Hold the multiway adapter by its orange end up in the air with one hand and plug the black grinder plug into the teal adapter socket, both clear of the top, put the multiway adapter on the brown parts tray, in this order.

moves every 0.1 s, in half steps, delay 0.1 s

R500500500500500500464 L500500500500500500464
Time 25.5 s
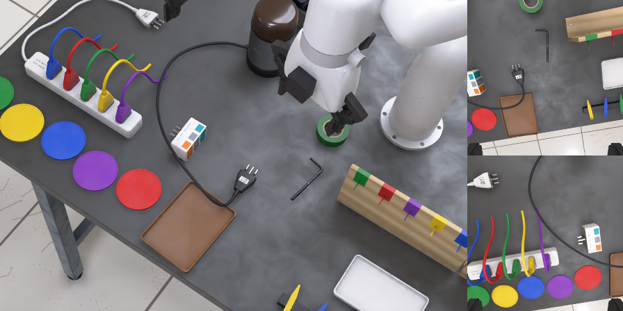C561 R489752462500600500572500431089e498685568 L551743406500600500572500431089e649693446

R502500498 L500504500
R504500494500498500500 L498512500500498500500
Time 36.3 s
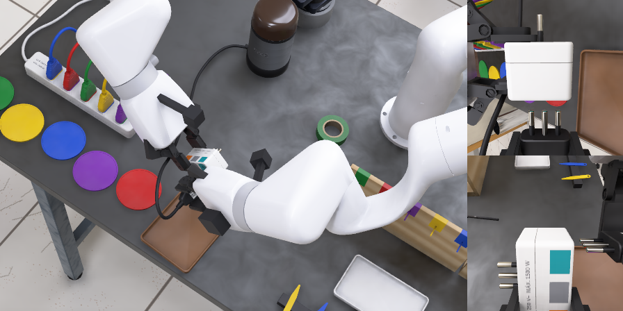C561 R509797413557571458442499419034e488699525 L509791392444570544556571458035e634709401

L502500514e514514492
L504500510e516514492
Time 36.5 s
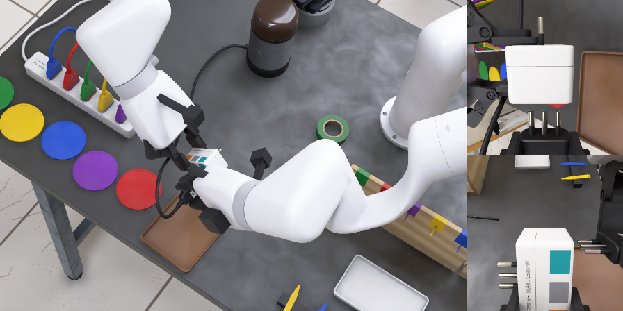C561 R509797413557571458442499419034e488699525 L509791393444570544556571458035e634709401

L506498510e514510496
L506500508e514510496
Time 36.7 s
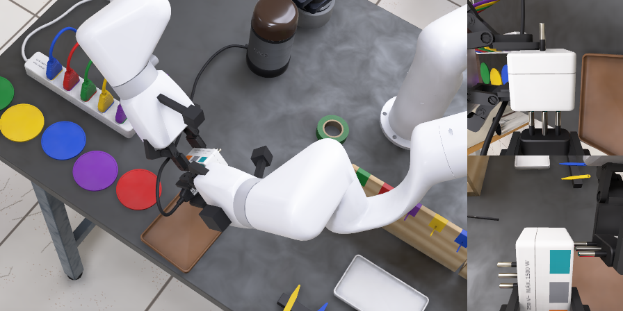C561 R509797413557571458442499419034e488699525 L509791394444570545555572458035e635710400

L506500508e514512496
L506500510e512512496
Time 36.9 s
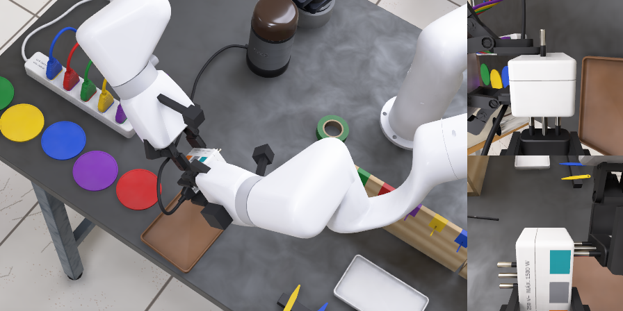C561 R509797413557571458442499419034e488699525 L510791395444570544555572458035e637711400

R498498498 L506500510502502500500e512510496
R496498496502502500500 L506500512e512512494
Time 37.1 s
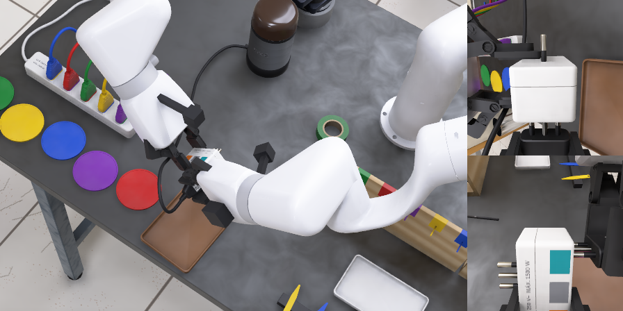C561 R509797413557571458442499419034e488699525 L510791396444570545555572458035e638712399

R492498494 L506500514e512512494
R490498494500504500500 L508500520502502498500e514512496
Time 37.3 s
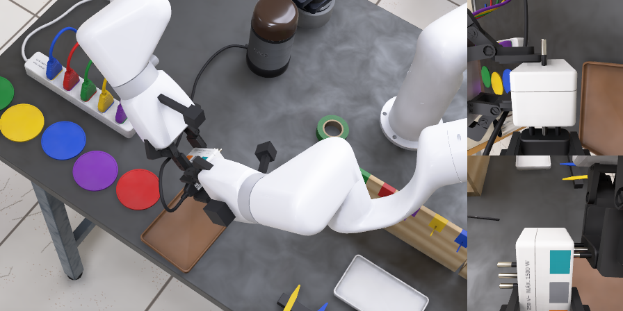C561 R509797413557571459442500419034e488699525 L511791396444569545555572458035e639713399

R488498492500506500500 L508502524502504498500e512512496
R486498490502508500500 L508502526e512512496
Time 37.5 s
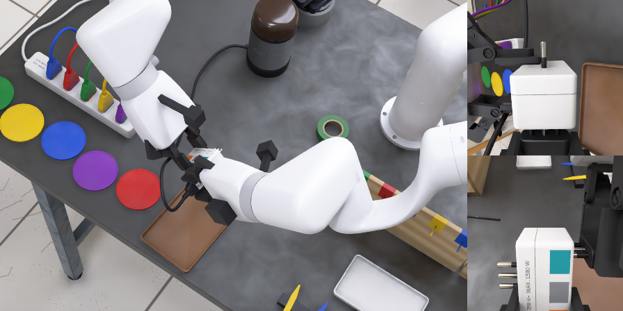C561 R509797413558571459442500419034e488699525 L511791397444569545555572458035e640714399

R486496488502508500500 L508502528e512512496
R482496488502510500500 L510502532504506498500e512512496
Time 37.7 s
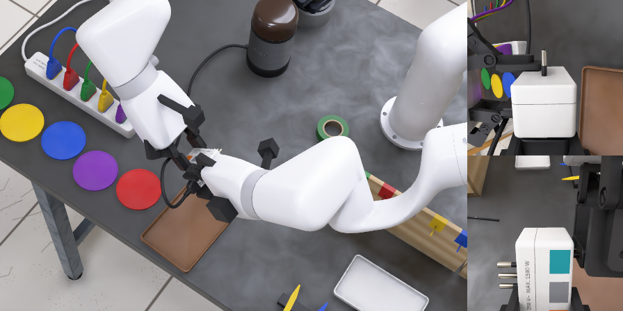C561 R509797413558571459441500419034e488699525 L512791398444570545555572458035e642715398

R478496486 L510502536e510512496
R476496484500512500500 L508504538e510514494
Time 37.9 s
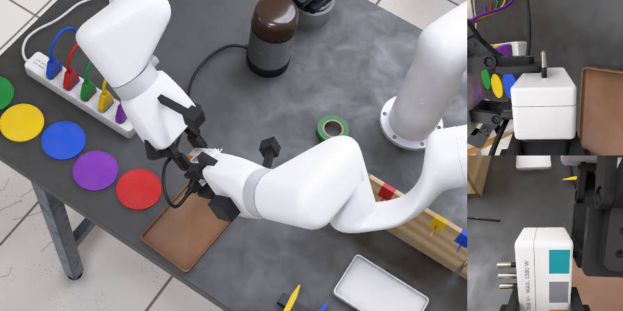C561 R509797413558570459442501419035e488699525 L513790398444570544555572458035e643716398

R472496482 L506504538504508498500e510516492
R474496484500512500500 L506504534e508518490
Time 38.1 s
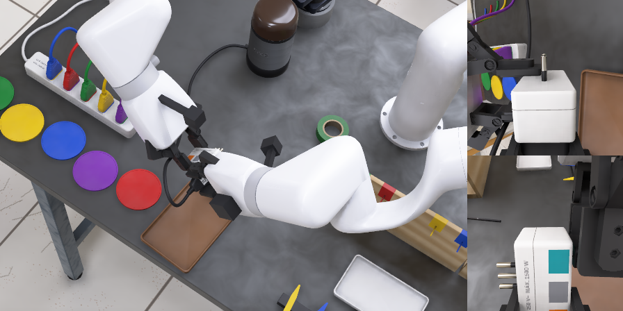C561 R509797413558571459441501419035e488699525 L513790399444570545555572458035e644717398

L506504534e508518490
Le506518490
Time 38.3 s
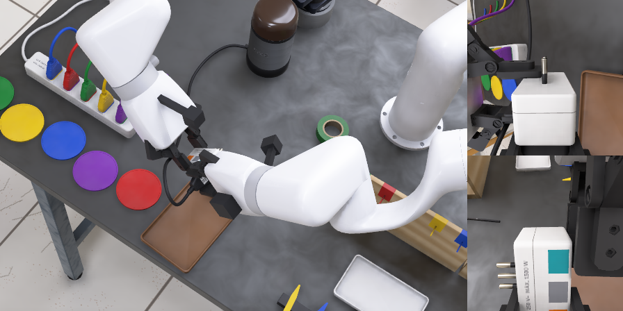C561 R509797413558570459441501419035e488699525 L513790399444570544555572457035e645719397

R478496486500508502500 L502504526504506498500e504518490
R484498490500506502500 L500504516504504500500e504518490
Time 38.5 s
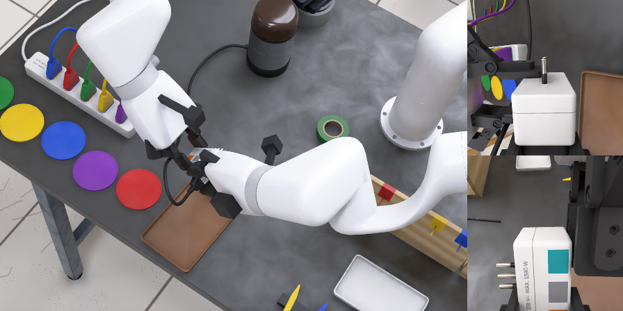C561 R509797413558570459441501419035e488699525 L513790399444570544555572457035e645720397

R488498494498504502500 L498502508502502500500e500514492
R494500498498502502500 L498502502
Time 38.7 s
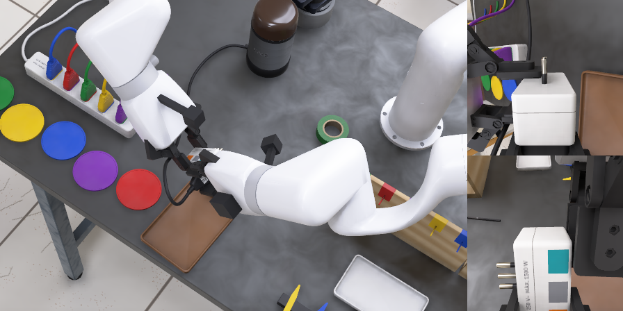C561 R509797413558571459442501419035e488699525 L513790399444570544555572458035e646721396

R496500498498500502500 L496500498
R498500498 L496502494
